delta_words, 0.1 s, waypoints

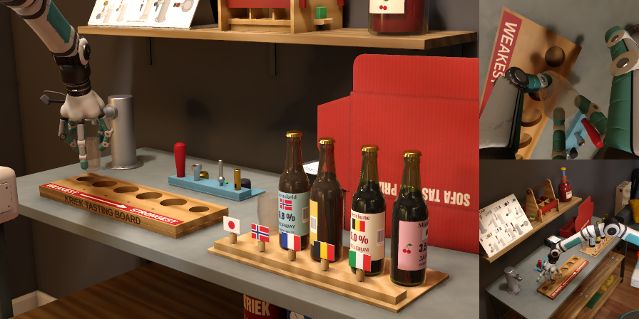R -384 382 1734, 3 95 32, 94 -14 31, 45, tips 0 -29 146, 90 -29 145, 18 25 146, -18 25 146, -90 -29 145. Camera 510, -1 24 97, 100 2 0

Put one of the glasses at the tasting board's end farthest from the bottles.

R left 29 down 17 away 30 tipaway 1 ccw 1 close 14t500513495i500500500m493490496r507491496l500500500
